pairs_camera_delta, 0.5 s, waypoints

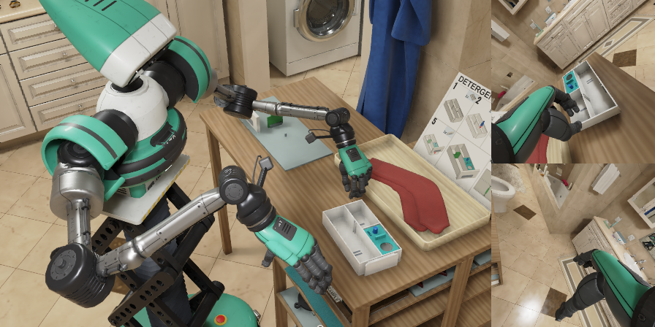R 93 200 1036, 7 78 62, 91 20 -35, 96, tips 15 -12 123, 21 106 124, 4 106 125, -13 107 122, -28 104 102. L 308 81 1626, 7 80 60, -42 -52 74, 16, tips 15 -31 124, 23 -62 126, 6 -62 125, -10 -40 66, -21 -39 60. Base. Camera 1196, -7 -78 -62

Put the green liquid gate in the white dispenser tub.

R: position x=+0 y=+0 z=+0 rotation rx=-0.1 ry=+0.0 rz=+0.0 | L: position x=-73 y=-105 z=+141 rotation rx=+0.4 ry=-0.1 rz=+0.2 grip=+3 thumb thumb_x=+0 thumb_y=+1 thumb_z=+0 index index_x=+0 index_y=-2 index_z=+0 middle middle_x=+0 middle_y=-3 middle_z=+0 ring ring_x=+0 ring_y=+0 ring_z=+0 little little_x=-1 little_y=+0 little_z=+0 | base forward=+0 left=+0 turn_left=+0.0
